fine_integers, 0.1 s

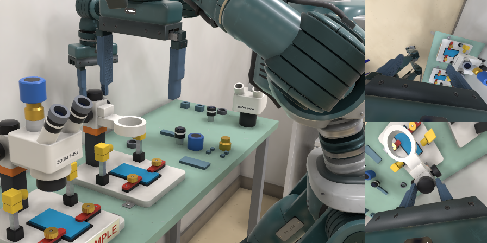R 543 -54 196, 0 0 -100, 70 72 0, 49. L 329 366 351, 1 0 -100, 94 -35 1, 110. Base. Camera 175 1018 541, 12 -93 -35, -99 -15 4
54265,-5404,19566,11770,29110,26,4855,32912,36585,35112,25745,17869,40,11000,0,0,0

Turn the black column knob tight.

54257,-5396,19579,4106,31135,31,4855,32896,36607,35116,25745,17867,40,11000,2,0,0
